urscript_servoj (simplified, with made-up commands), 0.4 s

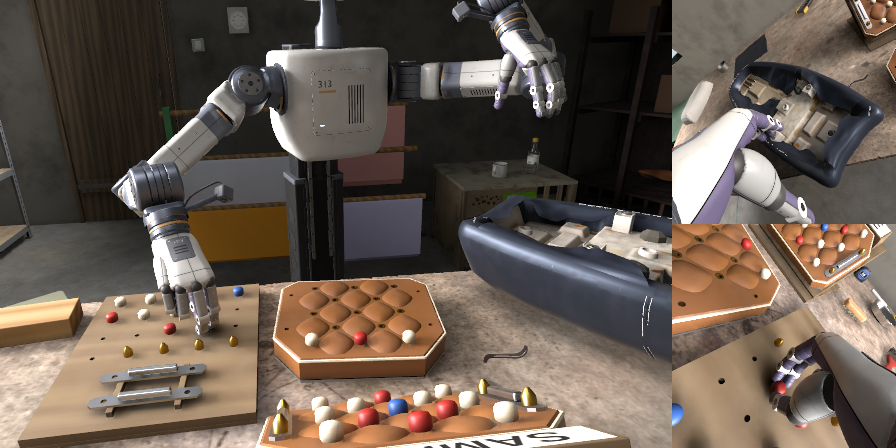R joints 25 53 -10 92 57 -71 -2, 583 -436 34, 0 0 -100, 99 17 0, 12, tips 15 33 124, 24 59 126, 6 60 126, -9 40 63, -21 39 57. L joints 92 45 -59 111 69 -102 56, 541 188 311, 0 0 -100, -100 0 0, 96, tips 15 12 123, 21 -106 124, 4 -106 125, -13 -107 122, -28 -104 102. Torso joints 694. Base. Camera 1253 -477 436, -86 35 -36, 38 92 -2
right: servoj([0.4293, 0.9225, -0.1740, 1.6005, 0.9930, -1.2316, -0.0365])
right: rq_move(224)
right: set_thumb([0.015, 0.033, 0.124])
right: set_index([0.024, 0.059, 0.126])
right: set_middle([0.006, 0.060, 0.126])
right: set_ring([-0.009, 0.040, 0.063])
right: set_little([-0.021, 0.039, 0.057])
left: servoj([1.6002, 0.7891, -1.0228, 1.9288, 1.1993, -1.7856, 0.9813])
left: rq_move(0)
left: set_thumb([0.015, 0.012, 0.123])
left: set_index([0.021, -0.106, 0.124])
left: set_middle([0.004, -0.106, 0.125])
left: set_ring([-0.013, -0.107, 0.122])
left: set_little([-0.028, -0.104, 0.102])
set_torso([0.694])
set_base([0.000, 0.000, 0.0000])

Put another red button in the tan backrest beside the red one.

right: servoj([0.5245, 0.9301, -0.1912, 1.6268, 1.0020, -1.3238, 0.0017])
right: rq_move(255)
right: set_thumb([0.016, 0.038, 0.123])
right: set_index([0.023, 0.056, 0.125])
right: set_middle([0.006, 0.057, 0.124])
right: set_ring([-0.010, 0.040, 0.061])
right: set_little([-0.021, 0.040, 0.055])
left: servoj([1.5997, 0.7896, -1.0228, 1.9282, 1.1992, -1.7848, 0.9804])
